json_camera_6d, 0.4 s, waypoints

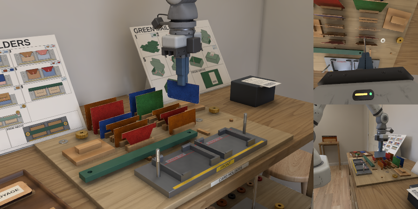R 68 -63 825, 4 94 33, 65 -27 71, 0. Base. Camera 1191, -2 -94 -33
{"arm": {"position": [0.068, -0.063, 0.825], "rotation": [-0.759, -0.187, 0.623, 0.650, -0.271, 0.710], "gripper": 0.000}, "base": [0.000, 0.000, 0.000]}

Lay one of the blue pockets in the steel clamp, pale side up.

{"arm": {"position": [0.104, -0.047, 0.782], "rotation": [-0.106, -0.126, 0.986, 0.976, -0.200, 0.080], "gripper": 0.000}, "base": [0.000, 0.000, 0.000]}
